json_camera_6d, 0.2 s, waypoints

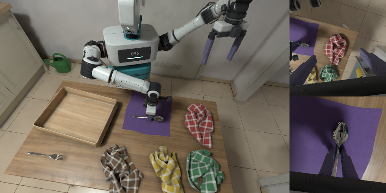R 29 125 886, -6 60 80, -14 79 -60, 20. L 342 -175 692, -2 71 71, 96 -18 20, 128. Base. Camera 800, 6 -59 -80
{"right": {"position": [0.029, 0.125, 0.886], "rotation": [0.989, 0.144, -0.035, -0.135, 0.788, -0.600], "gripper": 0.020}, "left": {"position": [0.342, -0.175, 0.692], "rotation": [-0.266, -0.686, 0.677, 0.964, -0.178, 0.198], "gripper": 0.128}, "base": [0.000, 0.000, 0.000]}

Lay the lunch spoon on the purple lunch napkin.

{"right": {"position": [0.030, 0.125, 0.886], "rotation": [0.989, 0.142, -0.034, -0.133, 0.789, -0.600], "gripper": 0.040}, "left": {"position": [0.342, -0.175, 0.692], "rotation": [-0.266, -0.686, 0.677, 0.964, -0.178, 0.198], "gripper": 0.128}, "base": [0.000, 0.000, 0.000]}
